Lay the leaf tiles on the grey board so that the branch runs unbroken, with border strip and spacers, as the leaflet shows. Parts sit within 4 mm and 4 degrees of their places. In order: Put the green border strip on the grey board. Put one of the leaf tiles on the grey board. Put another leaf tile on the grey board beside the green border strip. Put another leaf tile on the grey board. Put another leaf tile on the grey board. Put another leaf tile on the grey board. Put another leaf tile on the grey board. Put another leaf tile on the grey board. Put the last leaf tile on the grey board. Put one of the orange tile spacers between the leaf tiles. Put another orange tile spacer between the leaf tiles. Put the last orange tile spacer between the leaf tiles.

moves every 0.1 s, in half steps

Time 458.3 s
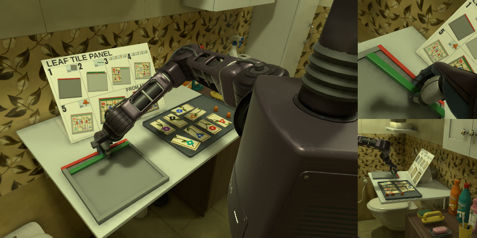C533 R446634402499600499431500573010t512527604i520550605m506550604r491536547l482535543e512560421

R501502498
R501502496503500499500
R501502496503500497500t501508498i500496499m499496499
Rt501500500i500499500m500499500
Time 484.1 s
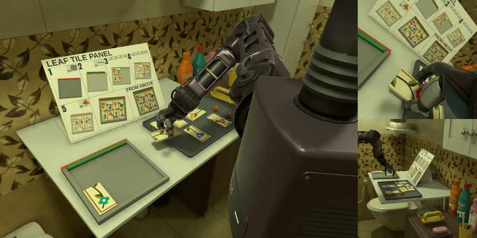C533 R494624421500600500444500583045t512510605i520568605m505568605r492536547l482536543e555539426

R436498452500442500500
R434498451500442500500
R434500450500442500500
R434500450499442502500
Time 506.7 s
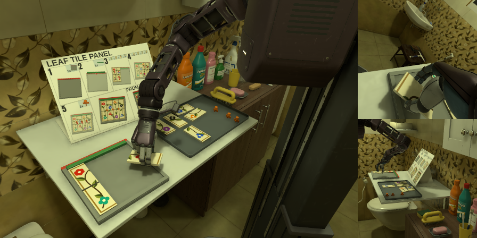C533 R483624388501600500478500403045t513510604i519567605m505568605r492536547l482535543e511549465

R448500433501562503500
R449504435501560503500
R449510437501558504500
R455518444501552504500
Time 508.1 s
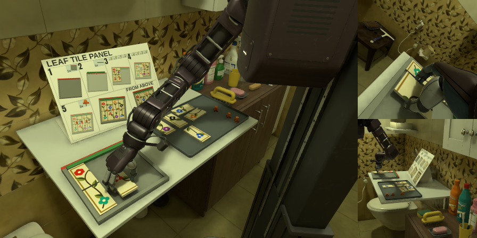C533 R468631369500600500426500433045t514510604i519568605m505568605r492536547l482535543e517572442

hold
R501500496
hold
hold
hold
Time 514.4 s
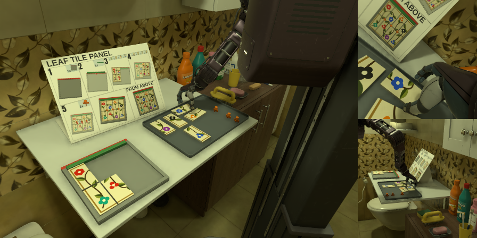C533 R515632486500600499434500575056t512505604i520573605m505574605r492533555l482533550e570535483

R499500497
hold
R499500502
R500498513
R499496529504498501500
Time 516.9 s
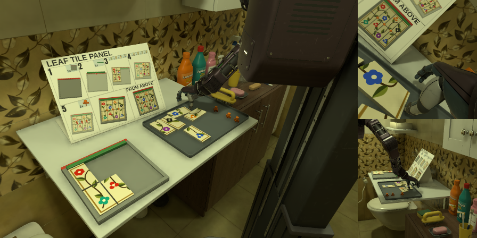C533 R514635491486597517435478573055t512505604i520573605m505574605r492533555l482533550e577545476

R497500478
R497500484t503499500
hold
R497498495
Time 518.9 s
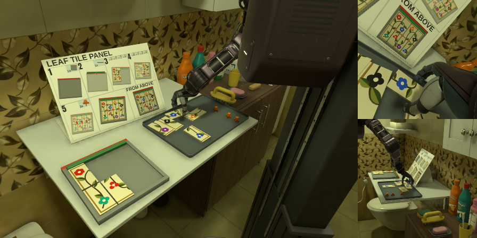C533 R508632474500600500445500584056t513505604i520573605m505574605r492533555l482533550e571548477

R491508501500484500500
R494514500500486500500
Rt500501500
hold
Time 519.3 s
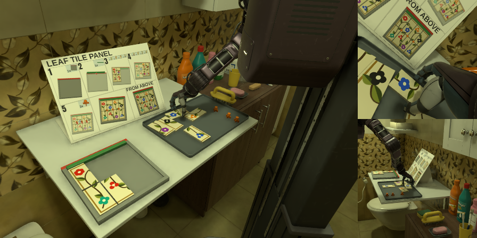C533 R507634474500600500439500579054t512506604i520572605m505573605r492533555l482533550e570548477

hold
hold
hold
R496500499
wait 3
Ri500501500m500499500
Rt500496501i498505501m499491498
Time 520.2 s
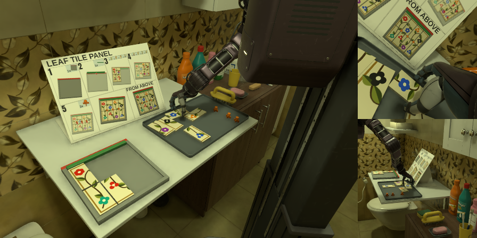C533 R507634475500600500439500579054t512506604i520572605m505573605r492533555l482533550e570548477

Rt500490500i496510500m499472483
Rt500489500i495514499m500467467
Rt500489499i495509499m501476465
Rt500492498i496506498
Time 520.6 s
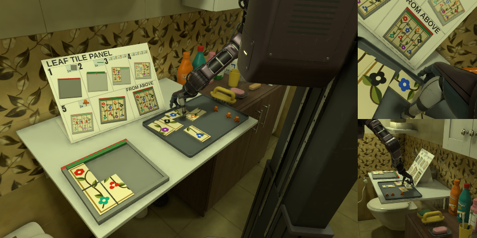C533 R507634475500600500439500579056t512494604i515587605m505539575r492533555l482533550e570548477

Ri498502499
Rm500499495
Rm500500496
Rt500504501i500496501
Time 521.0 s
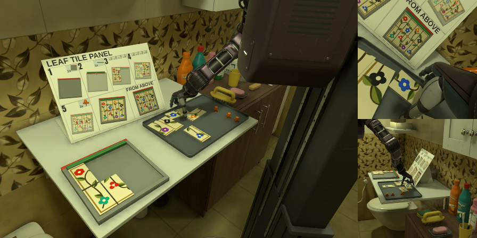C533 R507634475500600500439500579060t512490603i513589604m505536564r492533555l482533550e570548477

Rt501510500i500488497
Rt501514494i500485491
Rt501513493i500491496
Rt500508499i500496501m500500499
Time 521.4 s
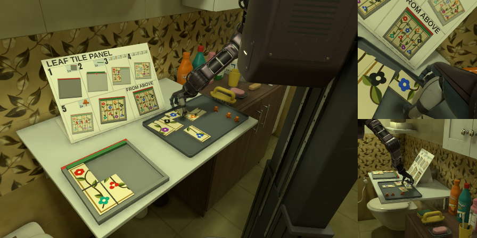C533 R507634475500600500439500579038t513504599i513573598m505537563r492533555l482533550e570548477

Rt499500499i500499497m500500499
Rt499500497i500500498m501500500
Rt500503497i500498499m500500499
Rt500500495i500500497m500500501
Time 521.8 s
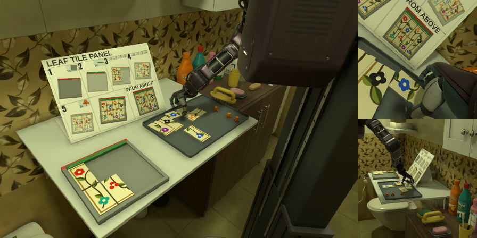C533 R507634475500600500439500579036t513506598i513573598m506537562r492533555l482533550e570548477

Rt500500501i500497498m499500500
Rt500496500i500501497m500500501
Rt499500500i500501500
Rt500505499i500497500m500500499r500500499l500500499
Rt500501500i500500499m499500500r500500501l500500501
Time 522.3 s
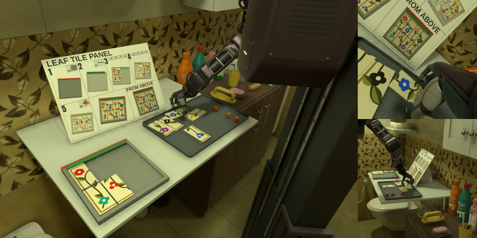C533 R507634475500600500439500579036t512506596i513572596m505537562r492533555l482533550e570548477

Rt500503500i500496499m500500499r500501500l500500499
Rt500498498i500503499m500500501r500500501l500500501
hold
hold
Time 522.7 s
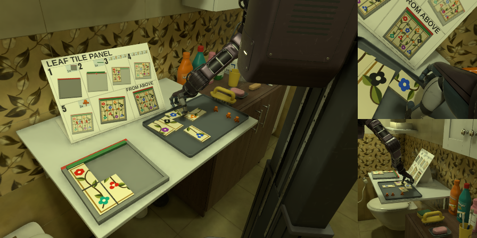C533 R507634475500600500439500579035t513507594i513572595m505537563r492533556l482533550e570548477

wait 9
R500502500
R498506499506500487500
R497508497512500475500
R495506496514500471500
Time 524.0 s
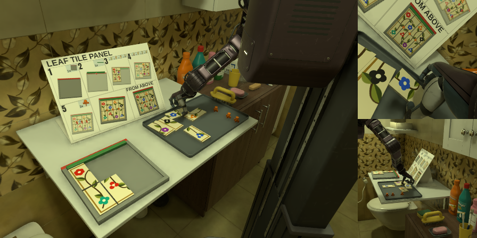C533 R507635475509600504439502580036t513506594i513573594m505537563r492533556l482533550e568550476

R495506496510498474500e468518494
R497508497505498483500
R498508499
R501506498
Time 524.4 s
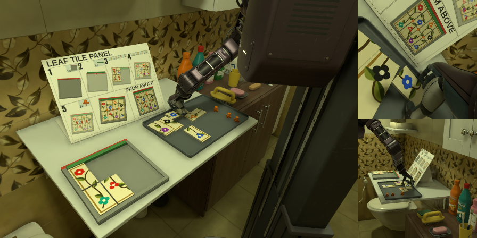C533 R507636475522597509439506579036t513506594i513573594m505537563r492533556l482533550e563553475

R501504498
hold
hold
R501500496
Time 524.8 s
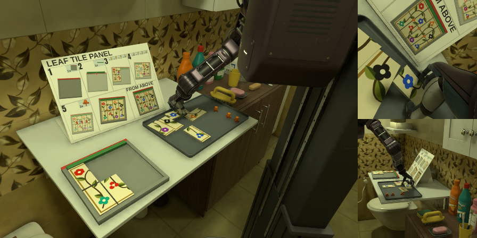C533 R507637475521597509439506579036t513506594i513573594m505537563r492533556l482533550e563554475

hold
R502500494
R502500492
R505500491
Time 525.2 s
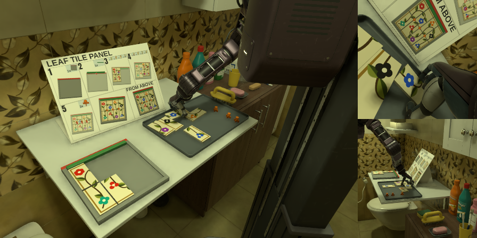C533 R507637474521597509439506579036t513506594i513574595m505537563r492533556l482533550e564554474

R504500493
R502500494
Ri500498501
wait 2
R501500496i500497500
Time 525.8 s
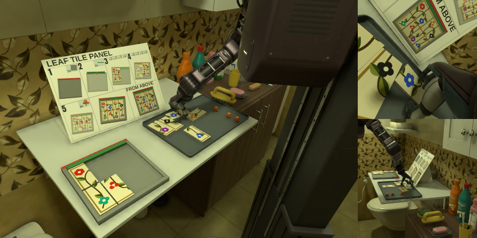C533 R508637473521597509439506579036t513506594i512574595m505537563r492533556l482533550e564554474

R502502494
R502502494i500496500
R504502495
hold
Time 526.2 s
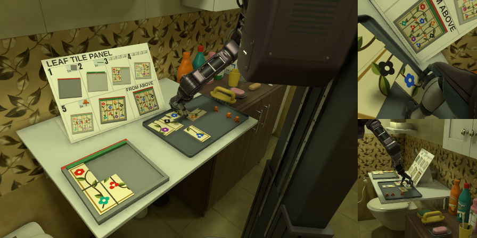C533 R508637473521597509439506579036t513506594i512574595m505537563r492533556l482533550e564554474

R501500496501502498500i501495500
R501494498
R498488499499500502500
R499488502496500511500
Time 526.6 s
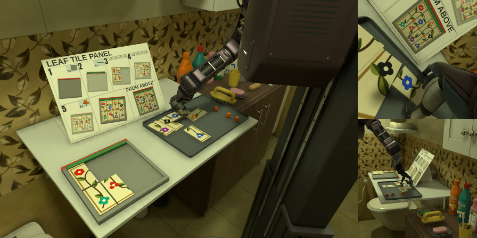C533 R508636473520598509440505579034t513506594i513570595m505537563r492533556l482533550e564554475

R502490501491500520500i500501500
R504488501489500528500i500503500
R502486501488502530500
R498488499491502520500
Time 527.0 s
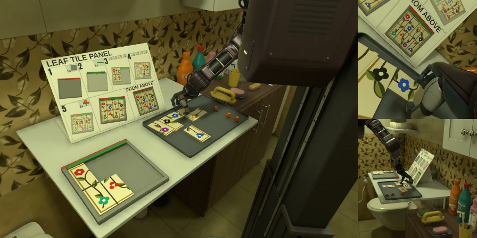C533 R508633473502600501440500580035t513506594i513572595m505537563r492533556l482533550e570548477

R496492499
hold
hold
R498500499
hold
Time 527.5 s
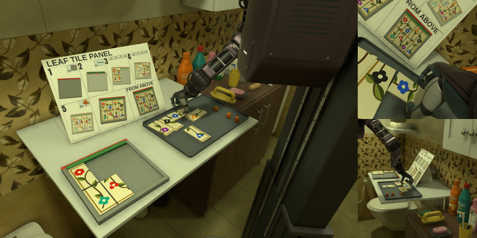C533 R508633473500600500440500580036t513506594i513572595m505537563r492533556l482533550e570547477

hold
Rt500499502i500502503m500500503
Rt501494507i502508508m499503517
Rt501488509i503513509m499520535
Rt501486506i505515504m500546537
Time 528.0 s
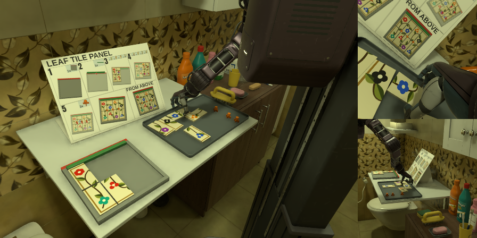C533 R508633473500600500440500580048t513500601i514582603m504540582r492533556l482533550e570547477

Rt500490503i505507502m501544524
Ri504500501m501530507
Ri502499501m501516500
Rt499499500i501500500
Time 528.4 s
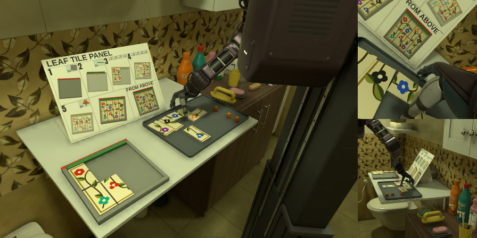C533 R508633473500600500440500580080t513490604i520588605m505585605r492533556l482533550e570547477

hold
Rt500513501i500489501m500489500
Rt500513501i500488500
Rt500512501m500488500
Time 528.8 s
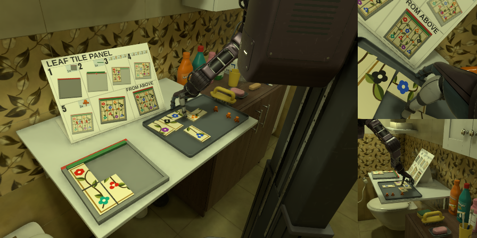C533 R508633473500600500440500580070t513497604i520579606m505581605r492533556l482533550e570547477

Ri500498499m500495500
Rt500505499i500501501m500505501
Rt500507498i500511500m500510500r500500499l500500499
Rt500500499i500500501m500496499r500501500l501500500
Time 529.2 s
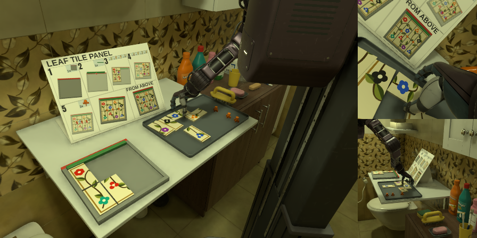C533 R508633473500600500440500580061t513507605i520580606m505582606r492533555l482533550e570547477

Ri500497499m500497499
Rt500498500i500495500m500499500
Rt500506500i500501500m500501500r500500499l500500499
Rt500500501i501500500m500499500r500499500l499500500
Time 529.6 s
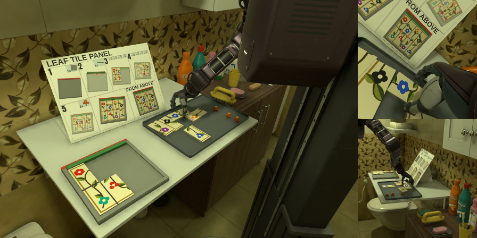C533 R508633473500600500440500580059t513507604i520578606m505580605r492534555l483533550e570547477

Rt500505500i500496500m500495500r500500499l500500499
Rt500509499i500493500m500493500r500500498l500500498
Rt501514498i499493500m500492499
Rt500494500i500499500m500499500r500500501l500500501
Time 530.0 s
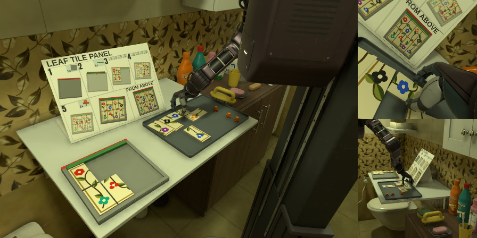C533 R508633473500600500440500580043t513516604i520572606m505572605r492534554l482533548e570547477

hold
hold
Rt500495500
hold
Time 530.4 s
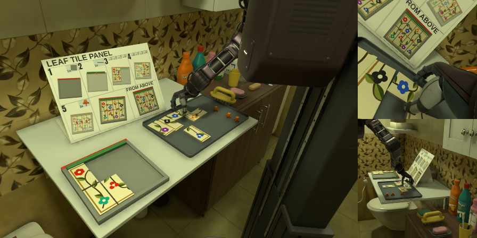C533 R508633473500600500440500580055t513506605i520573606m505574605r492534555l482533550e570547477

hold
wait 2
R497502495500488500500
R496504492500480500500
R496506494500484500500
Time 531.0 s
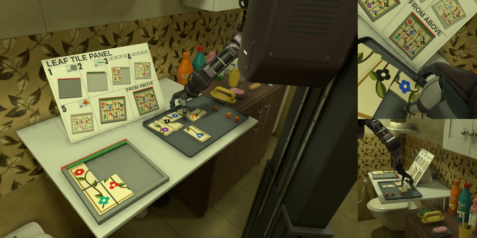C533 R507633473500600500433500574055t513505605i520573606m505574605r492534555l482533550e570546478

R496508494
R497514495
R499516497
R499512497
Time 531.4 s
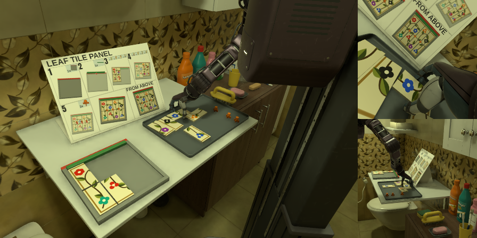C533 R507636472500600500432500573055t513505605i520573606m505574605r492534555l482533550e570548477

hold
R501502496
R501500496
R501500496i500500499
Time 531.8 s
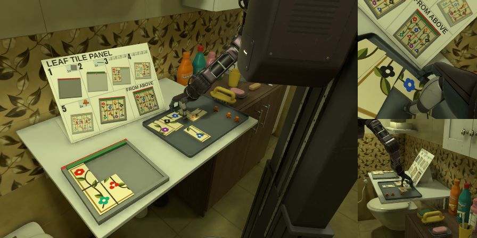C533 R507637472500600500432500573056t513505605i520574606m505574605r492534555l482533550e570549476

Rm500499500
R498502499
hold
hold
Rt500505500i500493501m500495500
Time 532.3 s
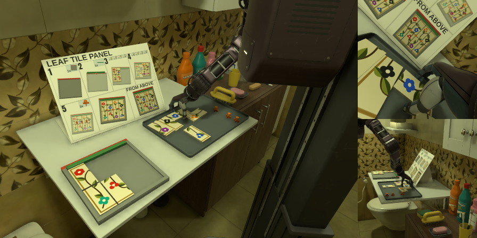C533 R507637472500600500432500573056t513505605i520574605m505574605r492534555l482533550e570549476

hold
Ri500498500
R501504498t500504500m500495500
Rt500504500m500495500
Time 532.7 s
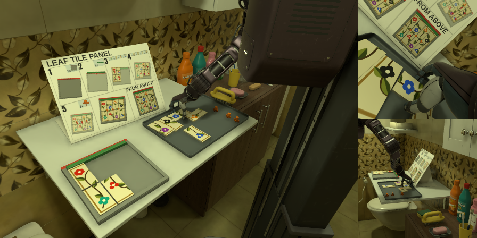C533 R507637472500600500432500573050t513508605i520570605m505571605r492534555l482533550e570549476

Ri500501500
Rt500505500m500499500
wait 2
Rt500503500i500498500m500498500
R498504499t500509499i500495500m500495499r500500498l500500499
Rt501515498i499492500m500492499l501500498
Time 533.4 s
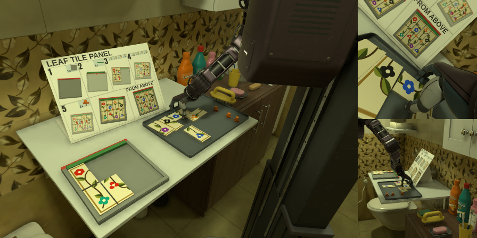C533 R507637472500600500432500573048t513509604i520569605m506570605r492534554l482533549e570549476

Rt501516498m500492499r500500497
R498502499t501516498i499492499m500492499l501500498
Rt501516498i499491499m500491499r500500498l500500498
Rr500500498l500500498
R500500500r500500498l500500498e494496504
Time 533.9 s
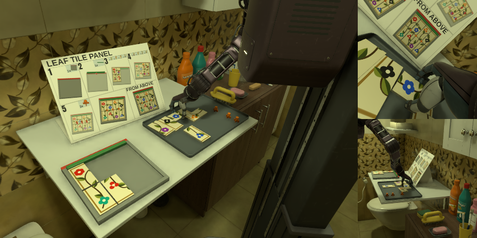C533 R507637472500600500432500573045t513510604i520568605m506569605r492534551l482533547e570549476

hold
Rm499492499r500500498l500501498
R499496497
R499492497
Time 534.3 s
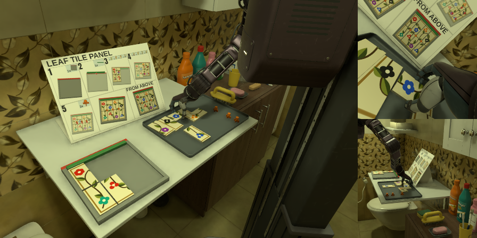C533 R507637472500600500432500573045t513510604i520568605m506569605r492534550l482533545e570548477

R499484497i500493500r499501498l500501499
R499480497
R499484497
hold
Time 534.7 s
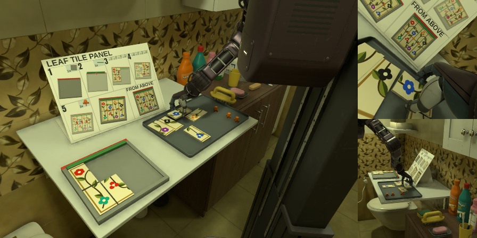C533 R507634472500600500432500573045t512510604i520568606m505569605r491535548l482534543e570546478

hold
hold
R497488495
R495476490500496500500
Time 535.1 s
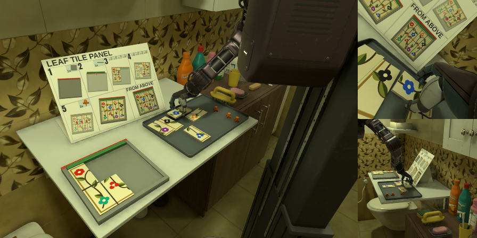C533 R507632472500600500432500573045t512510604i520568606m505569605r491535548l482534543e570546479

R483464476500488500500
R472460457500478500500
R459468439500468500500
R448478425500462500500
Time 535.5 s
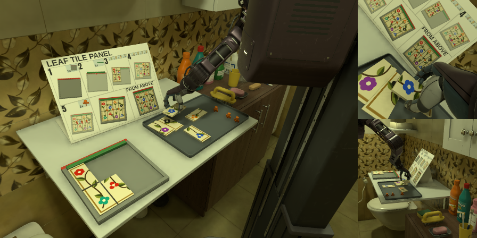C533 R500625462500600500420500560045t512510604i520568606m505569605r491535548l482534543e567543480

R443490417500458500500
R441496414500456500500
R441498414500456500500e457538482
R442498412498456499500e452536480
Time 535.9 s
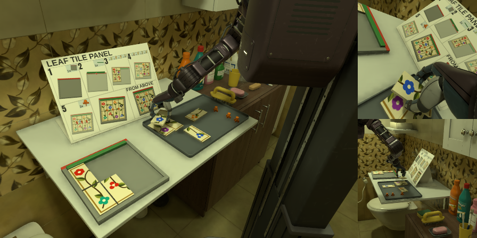C533 R488624444500600501405500532045t512510604i520568606m505569605r491535548l482534543e560552477

R442500412498456499500e450534480
R442500412498456499500
R441498414500456500500
R441498414500456500500
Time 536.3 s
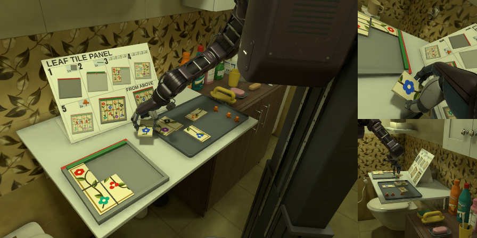C533 R476624426500600501400500500045t512510604i520568606m505569605r491535548l482534543e548560471

R442498412499456502500
R442498412497456501500
R441498414498456499500
R443498415500456500500
